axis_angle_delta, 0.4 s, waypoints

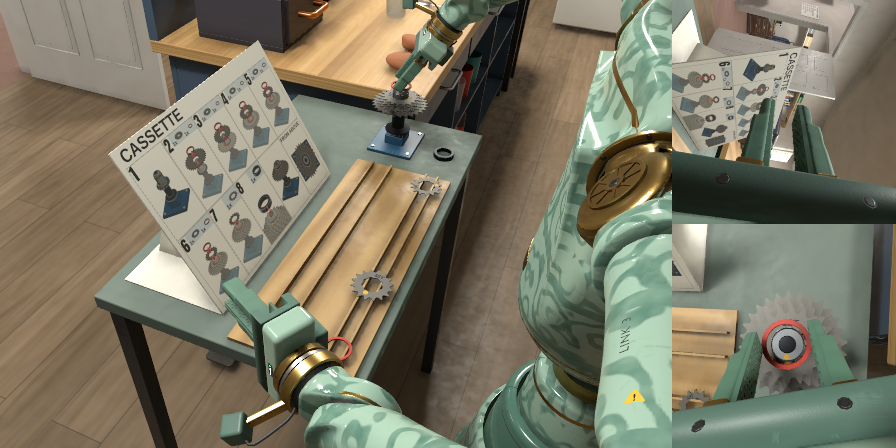R 487 -373 155, 52 14 -84, 26 -97 0, 41. L 439 354 229, 88 -47 -1, 0 -1 100, 17. Base. Camera 152 741 734, 30 -70 -64, -92 -40 1

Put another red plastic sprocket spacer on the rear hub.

right position: 0.0 -0.1 -1.1; rotation: -0.15 -0.96 -0.22 0.1; gripper: 3.9
base: 0.0 0.0 0.0
